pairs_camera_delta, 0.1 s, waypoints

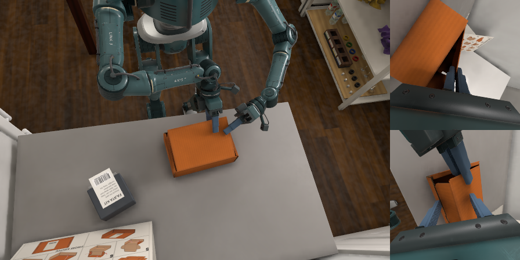R 63 -24 1016, 8 80 60, 25 57 -79, 68. L 115 3 1012, -79 60 -14, 16 -3 -99, 5. Base. Camera 1035, 8 -38 -92

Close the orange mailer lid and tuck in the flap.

R: position x=-4 y=-15 z=+6 rotation rx=+3.3 ry=-1.2 rz=-1.0 grip=+10 | L: position x=-2 y=+0 z=+1 rotation rx=+0.0 ry=-0.3 rz=+0.6 grip=+12 | base forward=+0 left=+0 turn_left=+0.0
